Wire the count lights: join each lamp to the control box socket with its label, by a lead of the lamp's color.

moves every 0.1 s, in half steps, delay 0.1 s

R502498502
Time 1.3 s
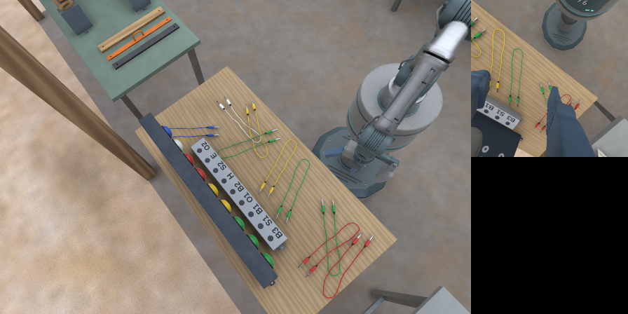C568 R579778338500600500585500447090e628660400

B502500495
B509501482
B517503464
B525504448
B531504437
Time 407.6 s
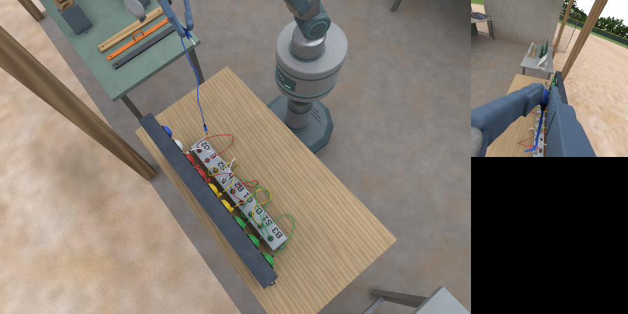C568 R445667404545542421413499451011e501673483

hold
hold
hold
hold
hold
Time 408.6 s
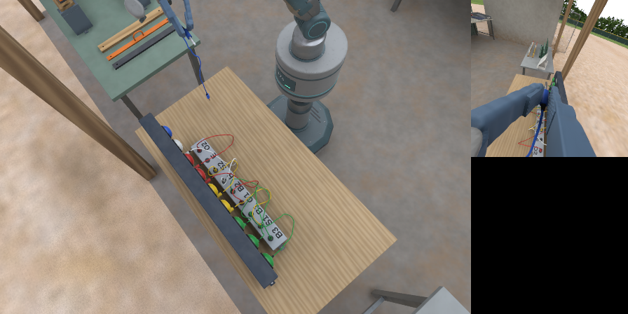C568 R445667404545542421413499451011e501673483

hold
hold
hold
hold
hold
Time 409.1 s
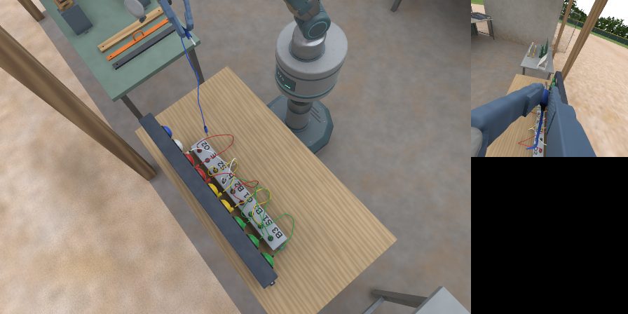C568 R445667404545542421413499451011e501673483

hold
hold
hold
hold
hold
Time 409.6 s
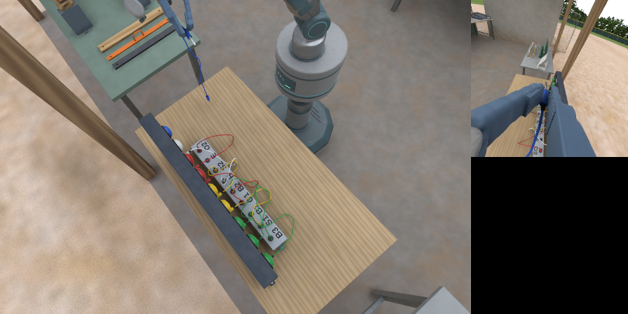C568 R445667404545542421413499451011e501673483

hold
hold
hold
hold
hold
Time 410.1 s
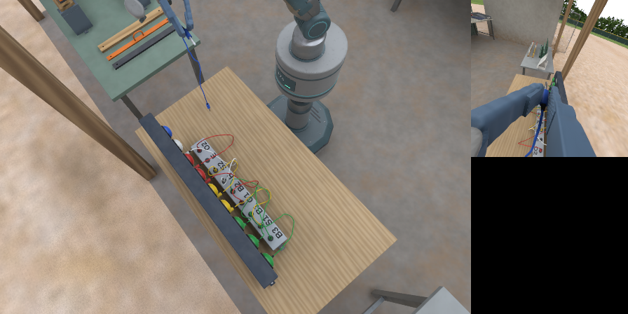C568 R445667404545542421413499451011e501673483

hold
hold
hold
hold
R514506490503502495500
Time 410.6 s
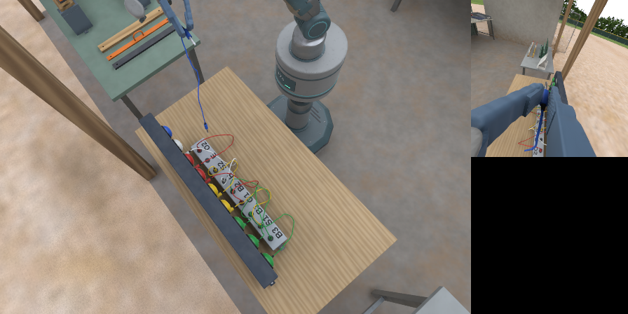C568 R445667404545542421413499451011e501673483

R525514478507504491500
R530518475509510490500
R526518484509516490500
R524518496511522490500
R523520502511522490500
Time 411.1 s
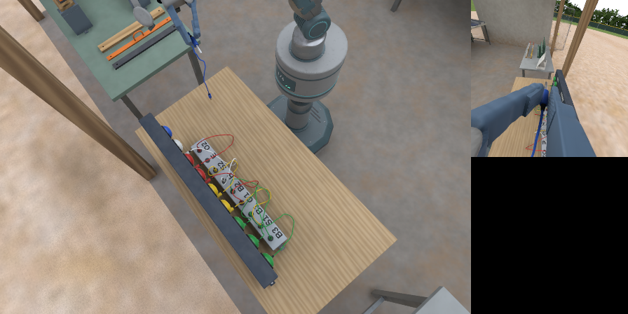C568 R451672400540543419409511460011e511667484

R528520499511520494500
R535522490509518494500
R544520474510512496500
R552520459510508498500
R556520444508504501500
